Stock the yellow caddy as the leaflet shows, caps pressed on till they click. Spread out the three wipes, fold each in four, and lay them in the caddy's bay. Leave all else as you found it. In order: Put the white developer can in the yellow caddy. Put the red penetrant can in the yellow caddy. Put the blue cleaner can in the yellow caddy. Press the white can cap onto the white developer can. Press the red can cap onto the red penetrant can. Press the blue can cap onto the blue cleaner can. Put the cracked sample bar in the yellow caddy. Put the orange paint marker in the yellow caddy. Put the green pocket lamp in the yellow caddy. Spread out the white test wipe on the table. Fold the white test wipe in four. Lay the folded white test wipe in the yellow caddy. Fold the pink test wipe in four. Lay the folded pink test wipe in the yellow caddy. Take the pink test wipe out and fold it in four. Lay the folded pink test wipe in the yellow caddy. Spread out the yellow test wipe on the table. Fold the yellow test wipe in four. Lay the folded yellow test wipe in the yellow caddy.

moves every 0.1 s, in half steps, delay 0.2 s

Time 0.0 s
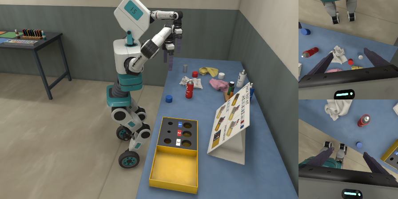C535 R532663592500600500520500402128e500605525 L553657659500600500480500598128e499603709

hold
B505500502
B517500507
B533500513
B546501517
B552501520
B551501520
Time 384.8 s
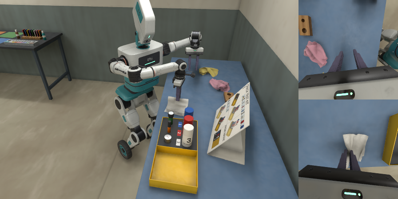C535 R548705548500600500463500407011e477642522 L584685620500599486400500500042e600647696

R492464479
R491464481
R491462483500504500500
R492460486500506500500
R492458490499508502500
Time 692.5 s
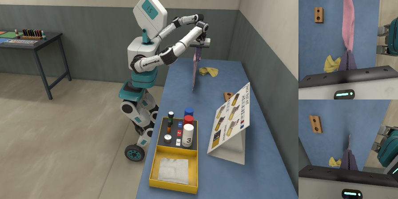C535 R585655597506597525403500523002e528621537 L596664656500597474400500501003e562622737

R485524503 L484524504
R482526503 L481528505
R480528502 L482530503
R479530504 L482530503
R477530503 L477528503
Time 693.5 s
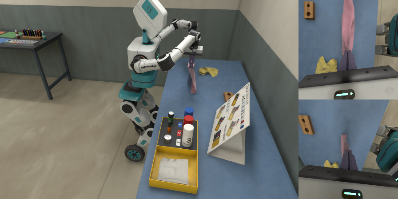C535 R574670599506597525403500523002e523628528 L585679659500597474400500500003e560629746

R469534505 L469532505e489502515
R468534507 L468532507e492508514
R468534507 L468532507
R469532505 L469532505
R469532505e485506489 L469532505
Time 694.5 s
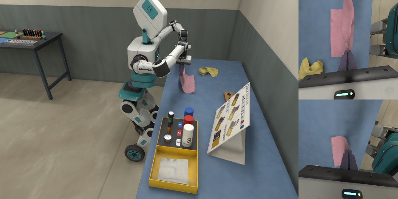C535 R557689602506597525403500523002e516634520 L567697662500597474400500501003e556635754

R474528505 L472530504
R479524504 L478524506
R485516503 L486514504
R490510501 L492508502
L496504500
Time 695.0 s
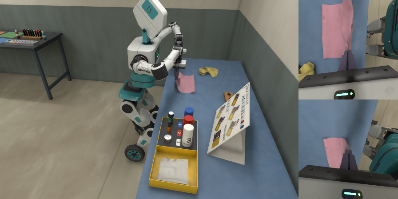C535 R550697604506597525403500523002e514637518 L560705663500597474400500501003e555637756

hold
hold
hold
R504504500 L504502500
R512506500 L509504501
R522510499500498500500 L513506501
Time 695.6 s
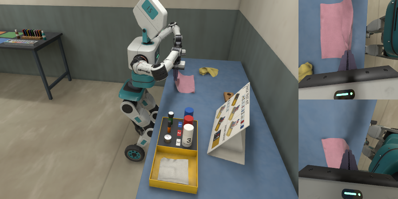C535 R549697604506597525403500523002e514637518 L560706663500597474400500501003e555638756

R529514498 L520506502
R533518499 L522506501
R536518498498498499500 L525508501
R534518497 L525510501e503498495
R532520498 L523512500500498500500
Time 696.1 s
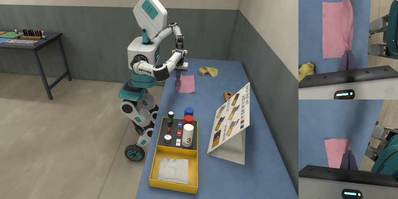C535 R556701603505597525402499522002e518639520 L564707663500597474400500500003e556639755

R531520499501498498500 L522512499
R531522499 L522514499
R529522498e510504506 L523516500
R527522497500500500500 L521516500501498498500
R529522498 L521516500
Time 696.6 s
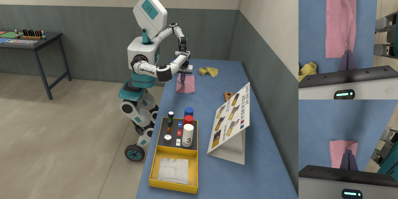C535 R565707603505597525402500520002e522642522 L571711663500597474400500500003e558640754

R527522497500498500500 L522516499
R527522497 L520516498
R527520497 L518514497500498500500
R524520498 L517514498
R523520497501498498500 L519512499
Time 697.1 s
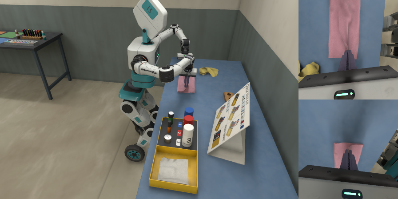C535 R572713602504597525402499519002e526645524 L576715663500597474400500499003e560642753

R522520499 L517512498
R522518499 L515512497500498500500
R520516498 L514512499
R517514498 L512510500
R513510498498498499500 L507508500
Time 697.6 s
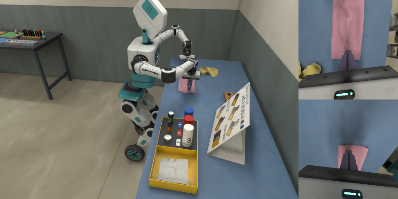C535 R579718602505596526402500518002e529648526 L581719662501597475400500497003e561644751

R507506500 L505504499
hold
R500500500
hold
hold
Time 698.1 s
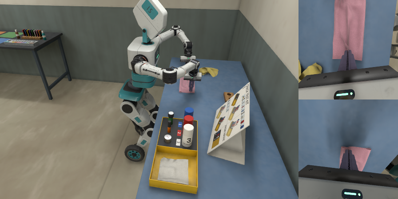C535 R581720601505597525402500517002e530648527 L583720662501597475400500497003e562644751

R500500500502500501520 L500500500500498500518
hold
R500500500500500500500
hold
hold
hold
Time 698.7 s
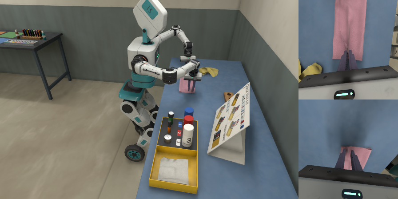C535 R581720601504597526402500517022e530648527 L583720662501597475400500496021e562644751

R500500500500500500518 L500500500500500500519
hold
hold
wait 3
R500498500 L502498501500502500500
R503494499497500501500 L503494499503504499500
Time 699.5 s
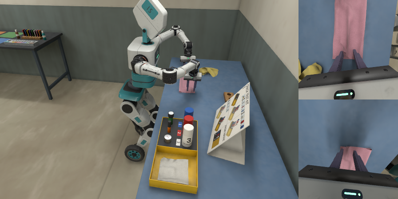C535 R581720601504597526402500517040e530648527 L583720662501597475400500496040e562644751

R504486500493500500500 L505486499507506500500
R504480500490500501500 L507482500509510501500
R505478499490500501500 L507480500509512501500
R505478499492500502500 L508478498510512499500e510476478
R505480499492500502500 L506478497509510501500
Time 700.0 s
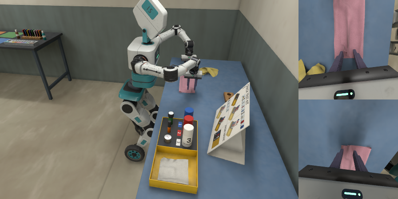C535 R582716601504598519401500517040e532645530 L584716662499598480400500504040e564641747

R504484498492500502500 L505482499507508500500
R503490499 L503488499505506499500
R502494501497500501500
L500498500
hold
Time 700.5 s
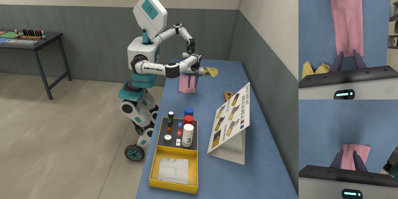C535 R583713601502599514402500517040e535642533 L585712662499599486401500511040e566637743

hold
hold
R490502501498502496475 L496504500502498497475
R480506502494502494500 L490506501506494494500
R472508504491504495500e496486500 L486508504507492492500
R469510505490504494500e496480502 L484510504508492491500
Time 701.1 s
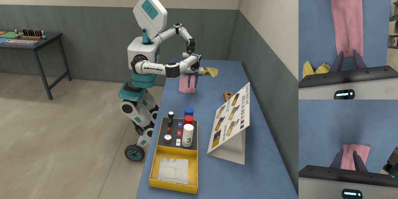C535 R581713601504599512402502518040e534641533 L585713662501599487400502509040e566637742

R467508509489504491500 L482510503508492491500
R465510508489504491500 L482510503508490491500
R466510506490504494500 L482510503508490491500
R467510504490504494500 L483510502510492492500
R475512504491502495500 L487512502507494492500
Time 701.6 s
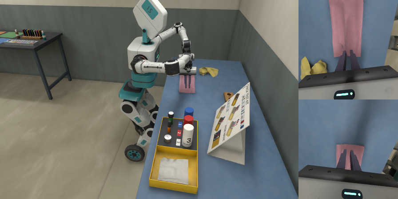C535 R573716603512599502403511521015e534637534 L580715663510599495401510501015e567634739

R482514503495502497500 L492514502504494493500
R489516503 L495516501
R497516501 L497516501
R500516500 L500516500
R500516500 L500516500
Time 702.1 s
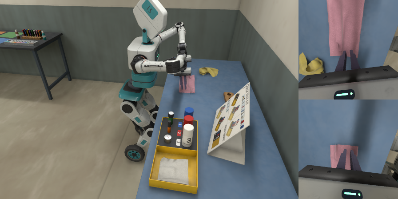C535 R567719604515599497404515523015e536637536 L577719663516599500401516496015e569634736

R500514500 L500514500
R500512500500500500507 L500512500500500500507
hold
hold
hold
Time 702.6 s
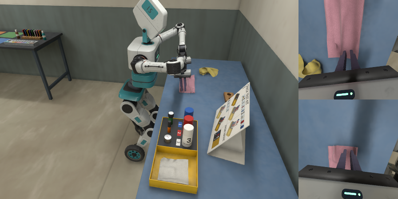C535 R567723604515599497404515523015e536638536 L577723663516599500401516497015e569635735

hold
hold
R500504500500500500508 L500502500501500503508
R503504499501500503500 L503502499500500504500
R505506499502500508507 L507504500500500507507
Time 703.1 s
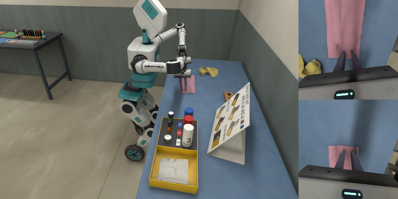C535 R568722604515599497404515523029e536638536 L577722663516599500401516497029e569635735

R508504498502500508500 L509504501500500507500
R508504498501500505508 L509504501499500506508e498498503
R510504499501500503500 L511502502500500504500
R508504498501500503507 L509502501501500503507
R509504496501500503500 L509502501501500503500
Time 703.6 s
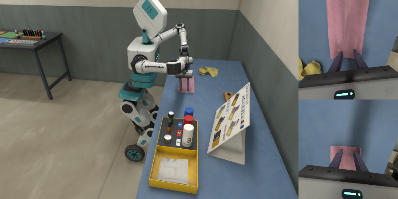C535 R569723603509600498403510523045e537640536 L579723663509600500400509496045e569636735

R509504496501500503507 L509502501499500502507
R511504497501500503500 L512502500499500502500
R508504498501500503508 L510502499499500502507
R509504496 L509502501
R509504496500500500507 L509502501500500500507
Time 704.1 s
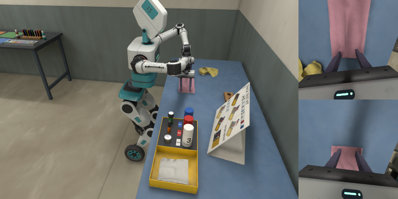C535 R571723603506600498403506523058e537640537 L581723663507600500400507497059e569636735

R511502497 L510502499501500503500
R511504497500500500507 L510502499501500503507
R510504499 L509502501
R508502498500500500507 L509502501500500500508
R509502496 L511502502
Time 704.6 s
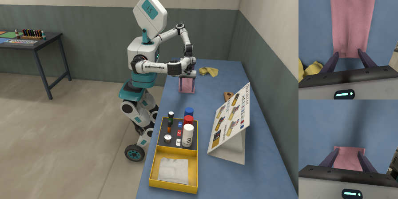C535 R574723602504600499403505523080e538641537 L584723663504600501400504497080e570637735

R509504496500500500508 L509502501500500500507
R510504499 L509502501
R510502499500500500507 L509502501500500500507
R511502497 L512502500
R508502498 L510500499
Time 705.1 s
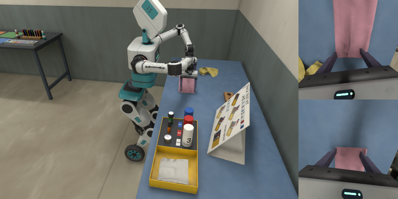C535 R576723602504600499403504523102e539641538 L586723664503600500400503496102e570638735

R508502498 L509500501
R509502496 L509502501
hold
R503502499500500500500
hold
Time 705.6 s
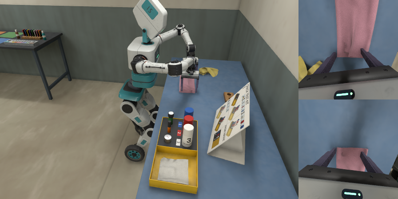C535 R578723601503600499403503523102e539642538 L588723664503600500400503496102e570638735

hold
R503492499 L500492500
R502482501501500498460 L500482500498500499490
R501476503501500498460 L500474500498500499460
R499476506503498499460 L498474496498500499460
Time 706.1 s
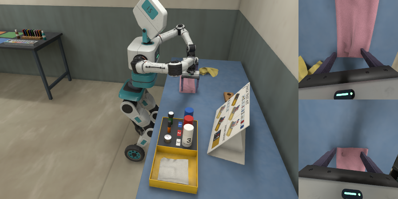C535 R578722601503600499403503523102e539641538 L588722664503600500400503496102e570637735

R500484516505498499500 L495486493496500500460
R499494525508496498460e501496503 L490496489490498501460
R499502530510496499460e502502501 L488500488488498500467
R499502530512496500475e501506498 L488502488488498500500
R498502531512496500500 L486502487490498501500
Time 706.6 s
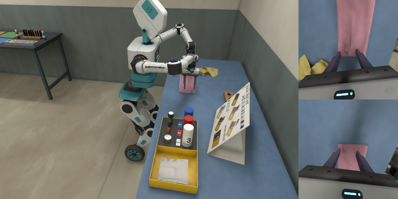C535 R578718605504600504402504521046e538640538 L587718662504600495400503495062e568637738

R499502530510496499500 L489502487490498501500
R498504524510498499500 L492504490490498501500
R499506518508498498500 L495508493493498500500
R499510509 L496510495
R501514503 L498514499
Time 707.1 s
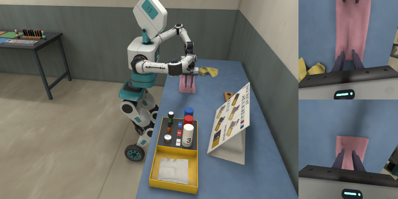C535 R578718613505599514402502518032e539642538 L584718659503599486400502493031e567639741

R500518500 L500516500
R500516500 L500516500
R500512500 L500514500
R500510500500500500506 L500510500500500500507
hold
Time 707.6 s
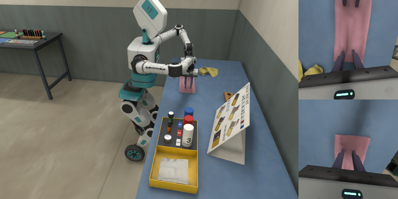C535 R578722614505599515402503518032e539644538 L583722658503599485400502493031e568641741

hold
hold
R500504500500500500507 L500502500500500500507
R503504499 L502502501
R505504499499500502507 L506502501500500500507
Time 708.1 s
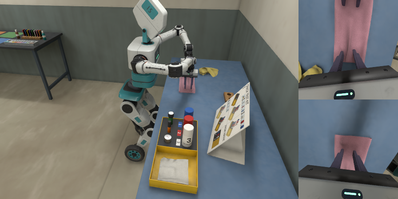C535 R578723614505599515402503518044e539645538 L584723658503599485400502493044e568641741

R508504498 L509504501
R508504498500500500507 L509504501499500502507
R508504498 L509502501
R508504498500500500507 L509502501500500500506
R509504496 L509502501
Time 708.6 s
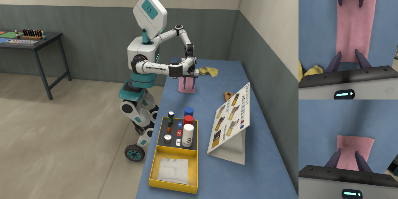C535 R579723614504599515402502518058e540645539 L585723659502599484400501493058e568641741

R508504498500500500506 L509502501500500500508
R508504498 L511502502
R508504498500500500507 L511502502500500500506
R511504497 L509502501
R510504499500500500507 L509502501500500500508
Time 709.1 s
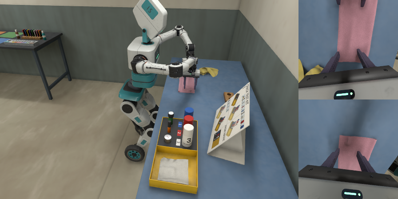C535 R581723613504599515402501518078e541645539 L587723659502599485400501493078e568642741

R510504499 L509502501
R508504498501500498506 L509502501500500500506
R508504498 L509502501
R508504498 L509502501e500494496
R510504499 L511502502
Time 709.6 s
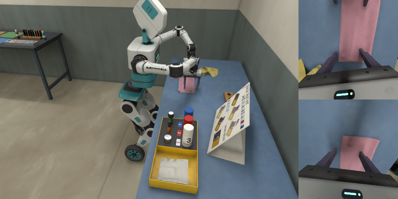C535 R583723613503599516402500517092e541646540 L589723659501599485400500493092e569642740

R511504497 L512502500
hold
R503504499498500499500
hold
hold
